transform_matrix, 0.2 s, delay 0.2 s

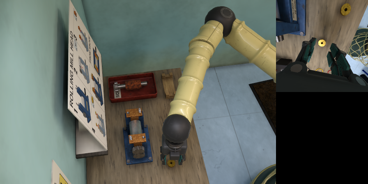R 637 -379 77, 0 0 -100, -88 47 0, 47. Camera 898 -49 1143, -22 -51 -84, -89 45 -4
matrix: -0.467 -0.884 0.001 0.637 -0.884 0.467 0.004 -0.379 -0.004 0.001 -1.000 0.077; gripper: 0.047

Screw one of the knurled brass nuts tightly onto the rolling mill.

matrix: -0.467 -0.884 0.001 0.636 -0.884 0.467 0.004 -0.379 -0.004 0.001 -1.000 0.065
